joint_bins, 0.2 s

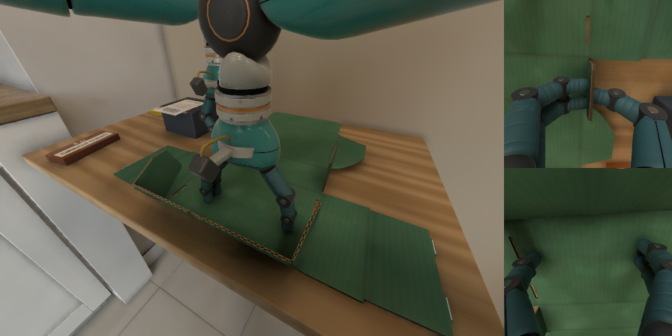R joints 91 19 -86 87 80 -77 15, 402 71 18, 2 0 -100, 29 96 1, 119, tips 0 -69 145, 12 67 147, -12 67 147. L joints 81 35 -65 58 79 -90 -69, 574 163 44, -8 2 -100, 30 96 0, 0, tips 0 9 129, 12 -6 131, -12 -6 131. Torso joints 472. Base. Head 12 35. Camera 193 18 240, 80 17 -57, 21 -98 0

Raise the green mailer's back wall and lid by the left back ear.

128 128 128 128 128 128 128 237 128 128 128 128 128 128 128 128 128 116 152 131 180 117 148 154 1 128 128 128 128 128 128 128 128 128 128 128 128 128 128 128
